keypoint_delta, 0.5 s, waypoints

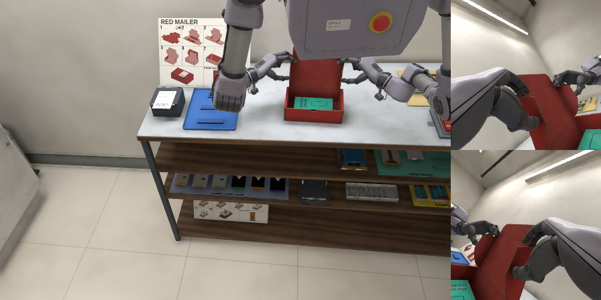R 375 818 1187, -72 45 53, -23 -87 42, 54, tips 17 12 124, 24 82 125, 5 80 125, -11 40 66, -27 38 60. L 176 817 1228, 87 45 21, -38 88 -30, 53, tips 17 -13 125, 24 -81 125, 5 -80 126, -11 -40 66, -27 -38 59. Base. Camera 987, -6 71 70, 100 9 0

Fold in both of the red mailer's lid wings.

R536516508472480499484436493t499489500i501506500m500508500r500500500l500500500 L468517522526482485514433486t499513499i501493500m500492499r500499500l500500500 B500500500
